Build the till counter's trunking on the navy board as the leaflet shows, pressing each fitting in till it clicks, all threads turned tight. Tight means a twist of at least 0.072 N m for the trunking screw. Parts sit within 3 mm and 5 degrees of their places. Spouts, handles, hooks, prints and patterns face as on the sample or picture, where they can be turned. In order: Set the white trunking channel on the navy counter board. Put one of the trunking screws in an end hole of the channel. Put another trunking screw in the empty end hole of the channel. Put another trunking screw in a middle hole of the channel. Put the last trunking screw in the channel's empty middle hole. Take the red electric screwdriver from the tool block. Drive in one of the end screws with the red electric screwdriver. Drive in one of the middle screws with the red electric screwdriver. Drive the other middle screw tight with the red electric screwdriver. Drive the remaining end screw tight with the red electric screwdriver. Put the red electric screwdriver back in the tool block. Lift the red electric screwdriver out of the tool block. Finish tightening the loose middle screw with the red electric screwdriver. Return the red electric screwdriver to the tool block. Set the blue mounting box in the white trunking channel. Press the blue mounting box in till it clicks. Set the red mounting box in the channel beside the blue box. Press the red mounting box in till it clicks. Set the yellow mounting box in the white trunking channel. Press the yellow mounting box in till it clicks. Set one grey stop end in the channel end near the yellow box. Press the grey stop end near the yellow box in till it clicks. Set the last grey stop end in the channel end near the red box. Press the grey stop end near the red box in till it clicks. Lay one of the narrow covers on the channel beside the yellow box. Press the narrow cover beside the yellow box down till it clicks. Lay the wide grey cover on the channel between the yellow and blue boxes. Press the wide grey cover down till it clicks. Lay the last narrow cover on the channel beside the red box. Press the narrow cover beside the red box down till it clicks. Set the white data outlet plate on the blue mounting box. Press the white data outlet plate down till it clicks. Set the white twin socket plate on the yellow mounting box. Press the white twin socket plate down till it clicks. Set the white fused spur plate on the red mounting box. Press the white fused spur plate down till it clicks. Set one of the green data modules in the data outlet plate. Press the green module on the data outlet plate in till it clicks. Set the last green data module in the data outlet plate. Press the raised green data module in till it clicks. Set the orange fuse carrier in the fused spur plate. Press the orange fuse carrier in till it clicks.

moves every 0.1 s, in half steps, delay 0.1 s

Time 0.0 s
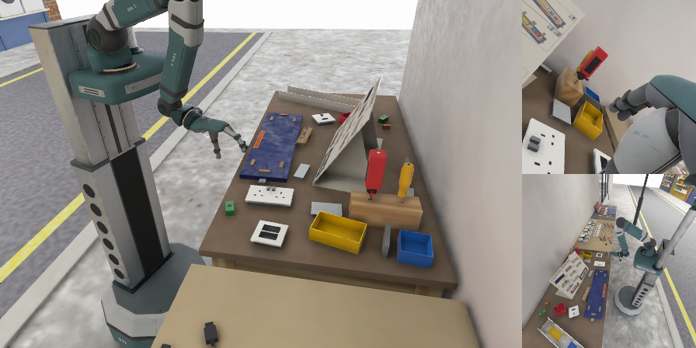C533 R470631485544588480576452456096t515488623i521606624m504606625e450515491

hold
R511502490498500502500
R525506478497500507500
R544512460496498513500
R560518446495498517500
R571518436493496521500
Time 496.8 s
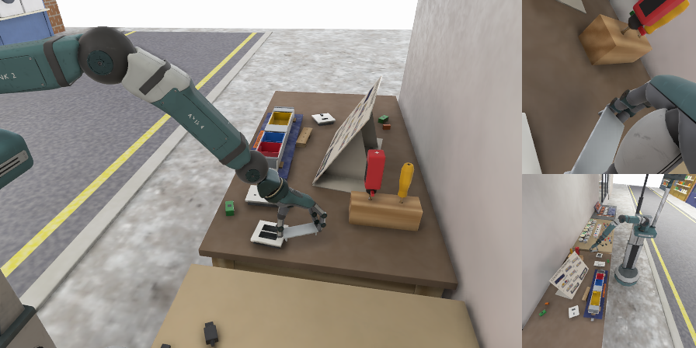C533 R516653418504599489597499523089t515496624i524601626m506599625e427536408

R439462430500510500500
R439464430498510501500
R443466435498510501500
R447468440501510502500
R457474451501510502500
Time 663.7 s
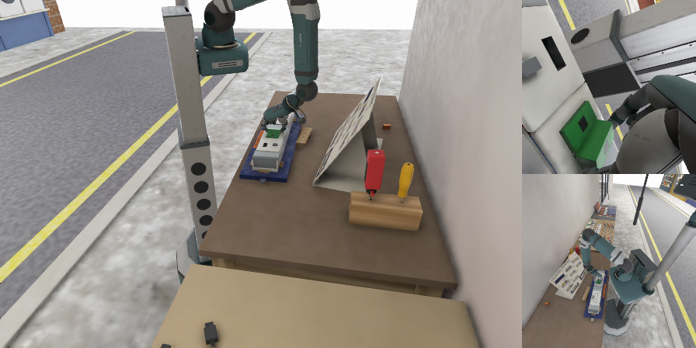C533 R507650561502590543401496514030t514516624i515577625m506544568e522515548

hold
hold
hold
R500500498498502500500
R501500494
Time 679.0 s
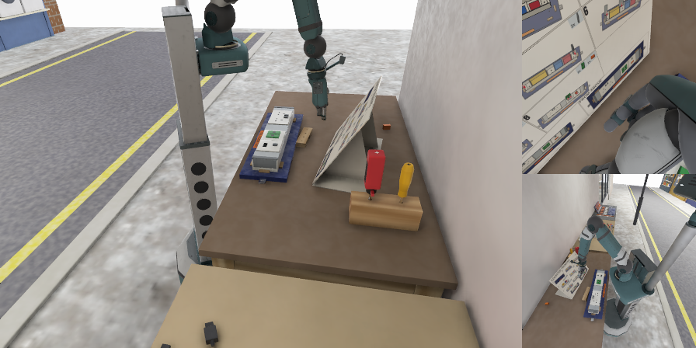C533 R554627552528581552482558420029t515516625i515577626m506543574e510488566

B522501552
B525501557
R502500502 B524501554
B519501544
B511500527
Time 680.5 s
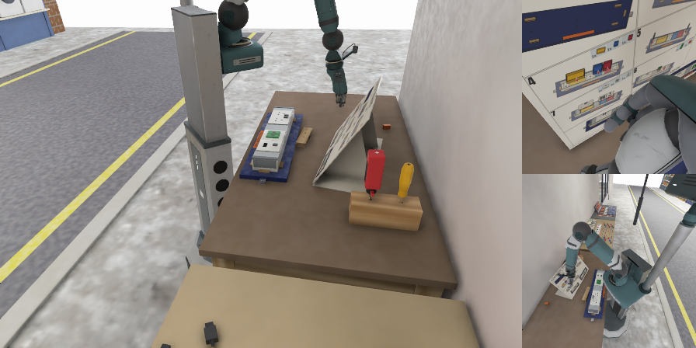C533 R573628583512582557510556418029t515516625i515577626m506543574e527488586

R506506513490466492500
R507506515490466492500
R507508515490466492500
R505508515490466492500
R505508515490468492500
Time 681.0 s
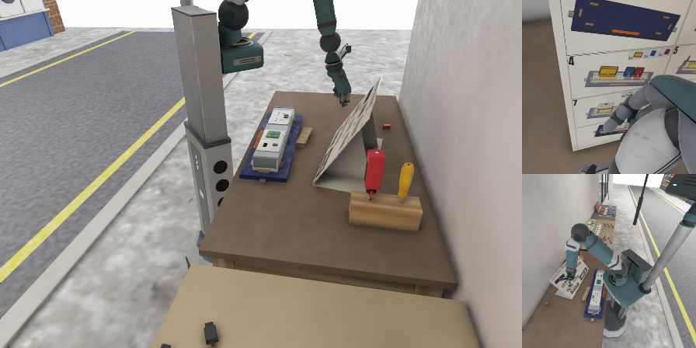C533 R574630586501586552540547421029t515516625i515577626m506543574e529489588

R504508517488468491500
R506508517488466491500
R506506517488466491500
R505506515488468491500
R505508515488468491500
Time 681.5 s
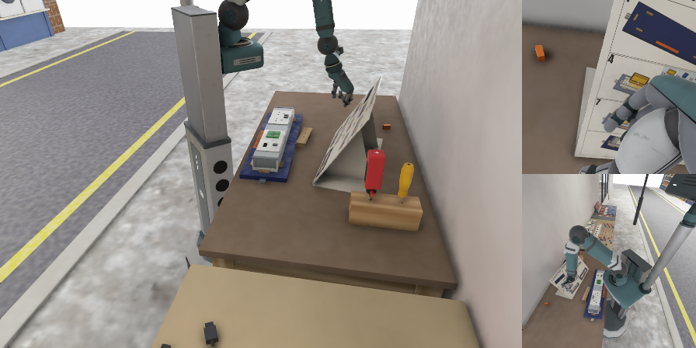C533 R575632590493591541567535434029t515516625i515577626m506543574e531491590

R504508517488468491500
R504508518486468491500
R504508518486468493500
R504506517486468493500
R506506517486468491500
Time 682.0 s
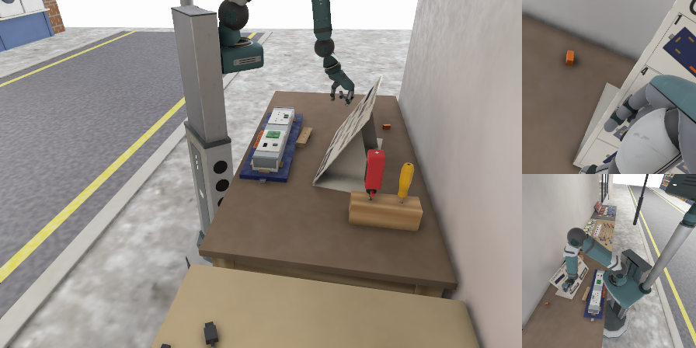C533 R576635593489596527586522454029t515516625i515577626m506543574e534493593

R504508517485468490500
R504508517484468492500
R502508518484470492500
R504508518484470492500
R504508517484470492500
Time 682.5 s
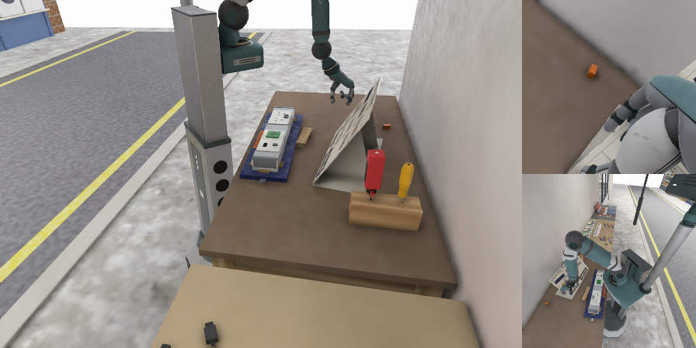C533 R577637597492599509597510479029t515516625i515577626m506544574e536495596

R509510516484470492500
R530516516485472490500
R556524515486474491500
R582528509491484495500
R597530504496494499500
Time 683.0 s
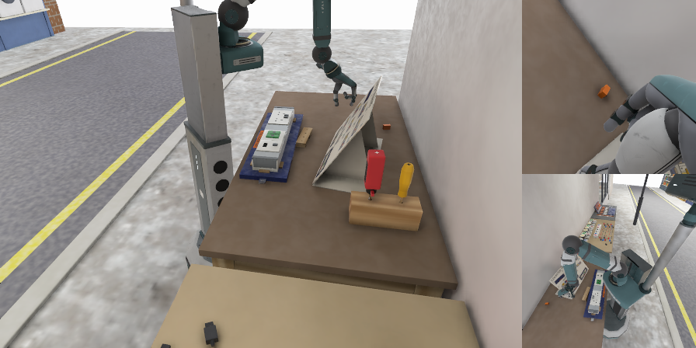C533 R585641600500600493600501505029t515516625i515577626m506543574e541501599

R603530500
R603530500
R603530500
R600528501
R592526500
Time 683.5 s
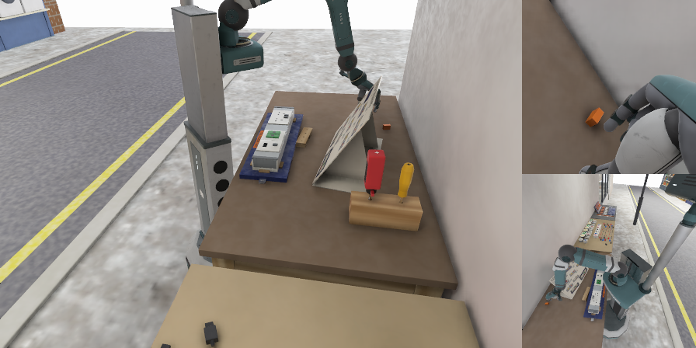C533 R612649600500600492600501508029t515516625i515577626m506544574e549515600

R580522498499500497500
R563518498
R545512500
R523506500
hold
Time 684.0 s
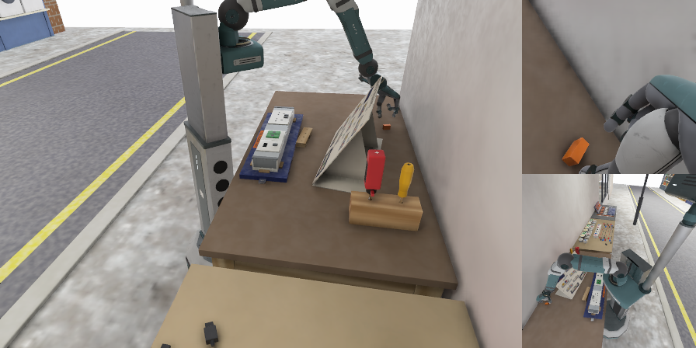C533 R632655600501600491600500509029t515516625i515577626m506544574e554529600

R500500500500500500500
hold
hold
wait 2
R499500502
hold
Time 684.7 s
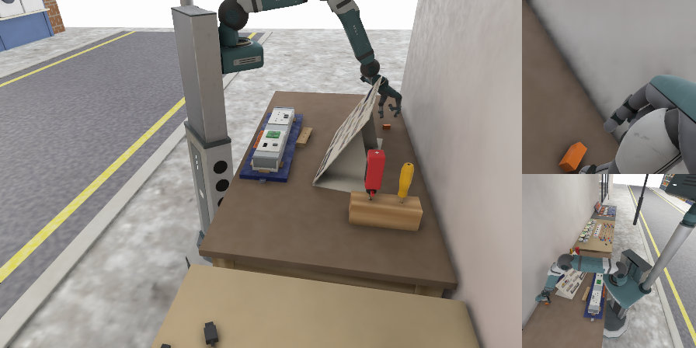C533 R632655600501600491600500509029t515516625i515577626m506544574e554529600

hold
hold
R500516500502502501500
R498532499504504500500
R498540499503504499500
R500542500503504499500
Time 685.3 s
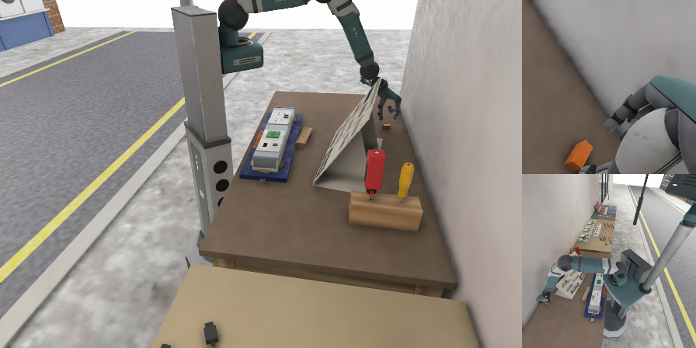C533 R632658600500600493600500507029t515516625i515577626m506544574e554532600

R501534498
R500524500500500500500
R500512500
R500504500
hold
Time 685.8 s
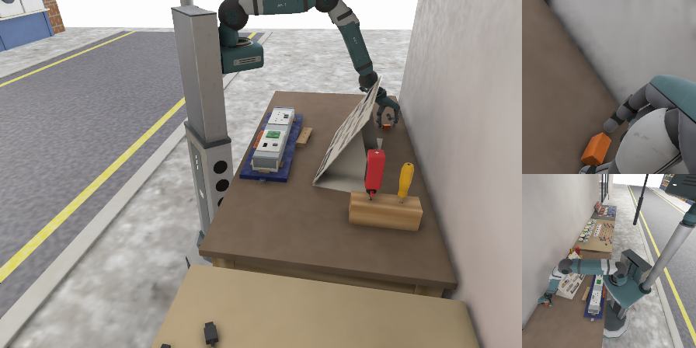C533 R632666600500600494600500506029t515516625i515577626m506544574e556539600

hold
Rt500505500i500495500
hold
Rt500506500i500495500
Rt500505500i500494500
Rt500505500i500494500
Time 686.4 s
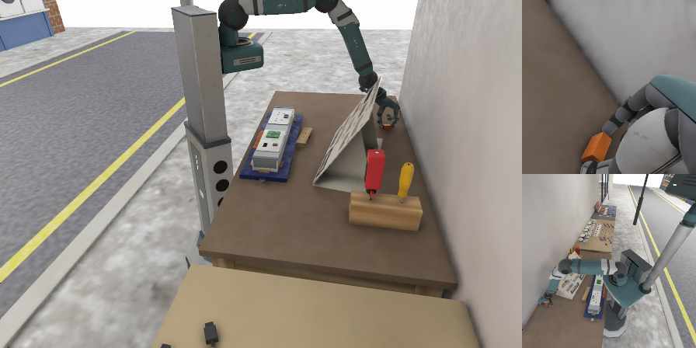C533 R632666600501600494600500506021t515522625i515572626m506543574e556539600

Rt500505500i500494500
Rt500505500i500494500
Rt500502499i500497499
Rt500504499i501495499m500500498
Rm500500497
Rt500507499i500494499m500500497
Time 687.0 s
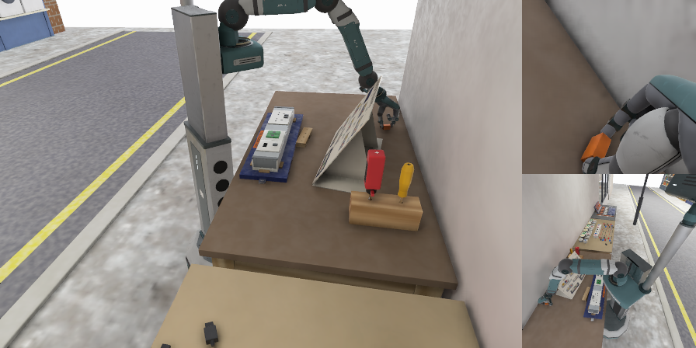C533 R632666600501600494600500506015t515525625i516567626m506544573e556539600

Rm500500497
hold
Rt500506499m500500497
hold
R500490500
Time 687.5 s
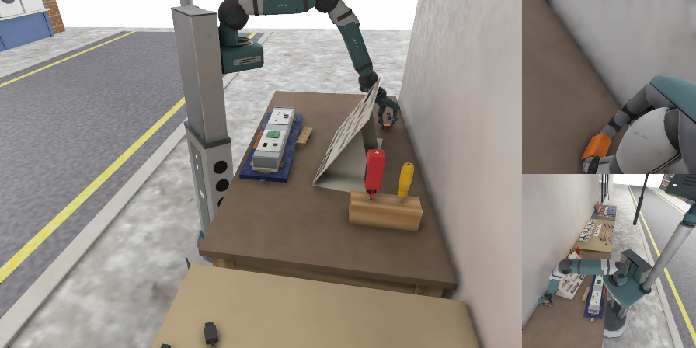C533 R632666600501600494600500506015t515526625i515567626m507544569e556539600

R500474500
R500460500
R500452500
R500460500
R500480500
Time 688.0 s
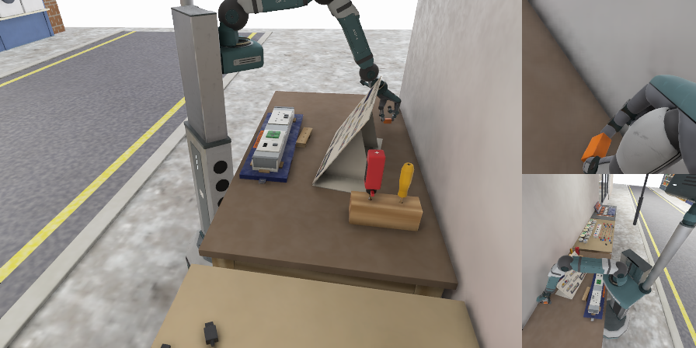C533 R632657600501600494600500506015t515526625i515567626m507544568e555532600

hold
hold
R477492500
R451484501
R425476502
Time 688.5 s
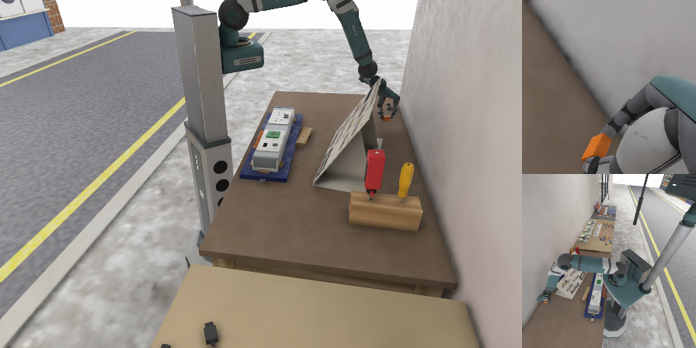C533 R629655600501600494600500506015t515526625i515567626m507544568e554529600

R408470502
R399468501
R397468500
R397468500
R397468500501502503500
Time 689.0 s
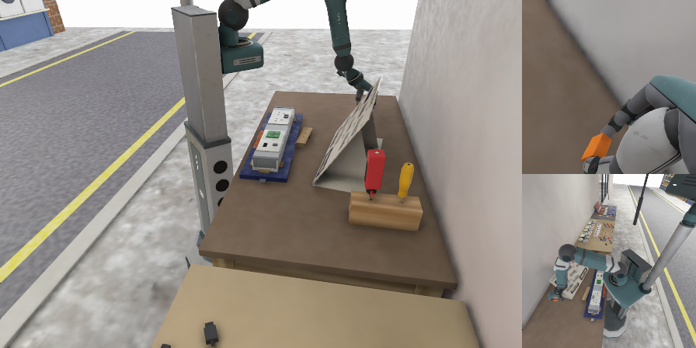C533 R604647601501600493600499505015t515526625i515567626m507544568e547512600

R398468492501504503500
R403472481499506502500
R419478455500512500500
R435486427500520500500
R454494406501526503500
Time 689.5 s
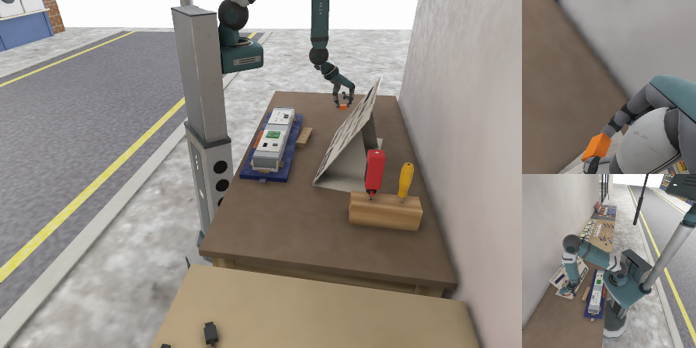C533 R579639594501600494600499498015t515526625i515567626m507544568e540500596

R468498396501530503500
R474500392500530500500
R475500390500530500500
R470500391500530500500
R466500391500530500500
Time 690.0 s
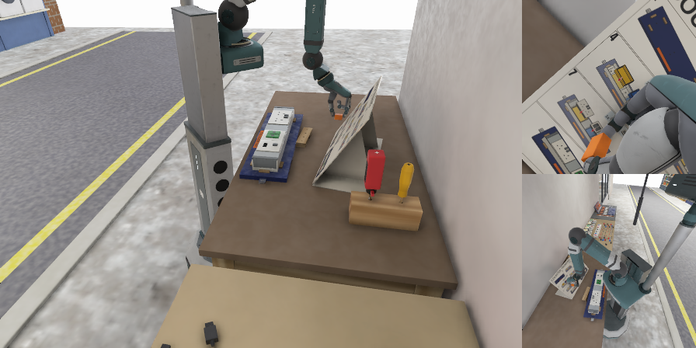C533 R570639568499600495596500471015t515526625i515567626m507544568e535499580

R455500396500530500500
R447500401498530499500
R437500406498530499500
R431500410499530502500
R429500410499530502500
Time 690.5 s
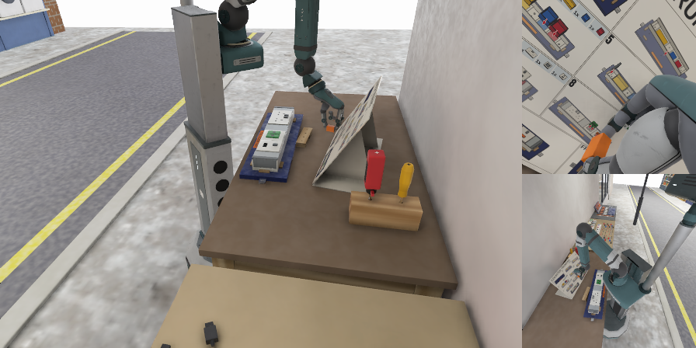C533 R557639542498600496584499446015t515526625i515567626m507544568e527499563

R428500412498530499500
R427500415498530499500
R424500418500530500500
R417500424500530500500
R410500432500530500500
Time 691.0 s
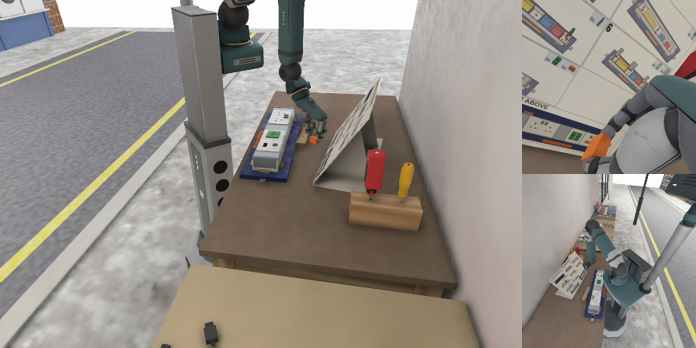C533 R538639520497600497565499424015t515526625i515567626m507544568e514499549

R405500441499528502500
R400500448499528502500
R398498452500530500500
R398500454498530499500
R398504452498530499500
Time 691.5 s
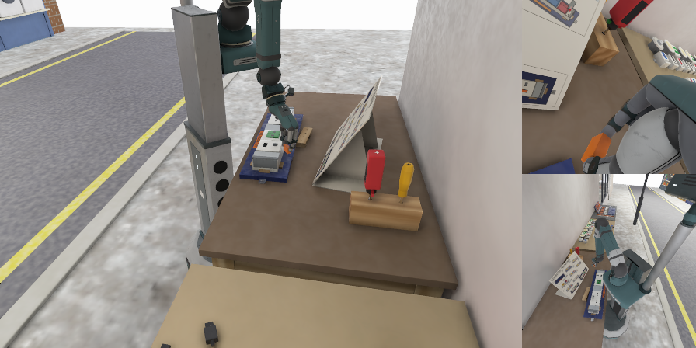C533 R513639506497600498542499409015t515526625i515567626m507544568e498499540

R406512448500528500500
R426534441499522502500
R449558436499514502500
R477568440499508502500
R497566452
